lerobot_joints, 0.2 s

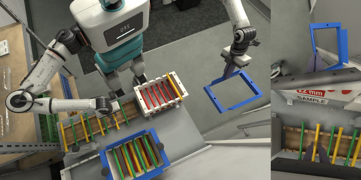R joints 90 64 -116 124 -106 68 -105, 346 -271 46, 0 0 -100, -20 -98 0, 21. L joints 113 62 -123 89 -83 58 -78, 567 398 178, 34 -7 -94, 92 -19 34, 5. Torso joints 386. Base. Camera 589 -220 912, -33 18 -93, 56 82 -4
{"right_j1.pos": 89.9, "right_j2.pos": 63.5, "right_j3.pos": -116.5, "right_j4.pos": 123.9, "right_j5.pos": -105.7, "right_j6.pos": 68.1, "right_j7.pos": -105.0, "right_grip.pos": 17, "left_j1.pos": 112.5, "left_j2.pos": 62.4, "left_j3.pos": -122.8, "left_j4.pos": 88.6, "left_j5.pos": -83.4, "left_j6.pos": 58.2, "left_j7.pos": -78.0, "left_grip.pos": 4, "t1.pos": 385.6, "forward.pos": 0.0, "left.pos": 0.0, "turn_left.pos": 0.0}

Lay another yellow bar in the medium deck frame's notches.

{"right_j1.pos": 87.7, "right_j2.pos": 62.8, "right_j3.pos": -117.1, "right_j4.pos": 122.7, "right_j5.pos": -107.8, "right_j6.pos": 66.2, "right_j7.pos": -104.5, "right_grip.pos": 17, "left_j1.pos": 112.7, "left_j2.pos": 62.9, "left_j3.pos": -122.8, "left_j4.pos": 89.2, "left_j5.pos": -83.8, "left_j6.pos": 57.8, "left_j7.pos": -77.8, "left_grip.pos": 0, "t1.pos": 385.8, "forward.pos": 0.2, "left.pos": -0.1, "turn_left.pos": 0.0}
